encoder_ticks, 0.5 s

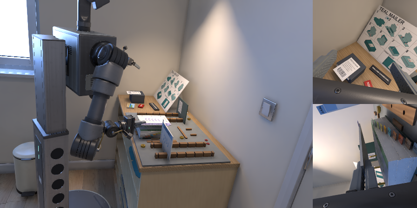R joints -26 14 -52 116 56 10 -96, 347 -163 97, 100 -8 0, 0 0 -100, 4. L joints 26 -3 19 131 -31 -95 21, 584 342 320, 85 20 -49, 24 -97 2, 110. Torso joints 803. Base. Camera -417 -1123 652, 62 71 -33, 77 -62 12
1757,2211,1460,3371,2686,2160,956,4,2345,2014,2263,3541,1694,962,2291,110,803,0,0,2048

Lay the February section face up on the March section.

1758,2203,1464,3344,2688,2178,976,0,2345,2013,2263,3541,1694,963,2291,110,803,0,0,2048
